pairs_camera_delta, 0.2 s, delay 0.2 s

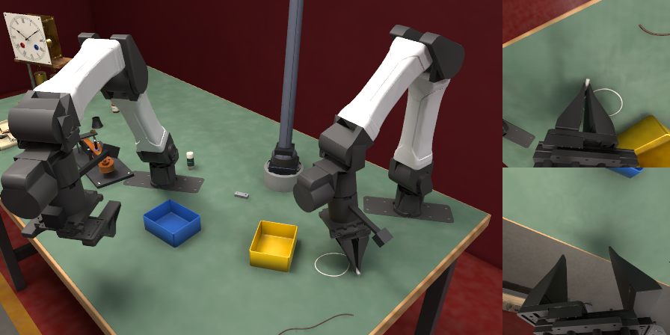R -286 110 820, 0 82 58, 98 10 -15, 75. L 203 191 879, 16 90 41, -97 23 -12, 5. Camera 636, 0 -85 -52

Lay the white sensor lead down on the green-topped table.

L: position x=+1 y=+1 z=+1 rotation rx=+0.1 ry=+0.0 rz=-0.1 grip=-3
